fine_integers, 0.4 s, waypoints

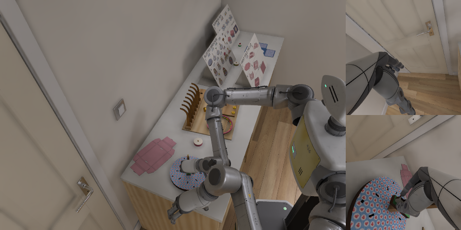R 598 -99 94, 6 -42 -91, 100 -2 8, 9, tips 16 32 134, 16 67 136, 7 47 79, -11 43 71. L 569 250 414, 0 0 -100, -96 -29 0, 104, tips 9 10 133, 25 -112 135, 6 -113 135, -11 -113 131. Base. Camera 531 625 1310, 11 -68 -73, -99 -8 -7
59805,-9948,9441,19912,19186,-3561,918,1551,3194,13396,1645,6723,13572,714,4741,7897,-1057,4331,7069,56907,25049,41390,25235,-18640,19,10370,876,994,13308,2488,-11241,13486,649,-11262,13530,-1132,-11321,13130,0,0,0

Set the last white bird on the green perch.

59811,-9958,9755,19912,19186,-3560,677,1523,3375,13446,1624,6685,13561,664,4744,7982,-1055,4329,7109,56905,25042,41392,25236,-18642,1,10370,876,994,13308,2488,-11241,13486,649,-11262,13530,-1132,-11321,13130,-15,8,0
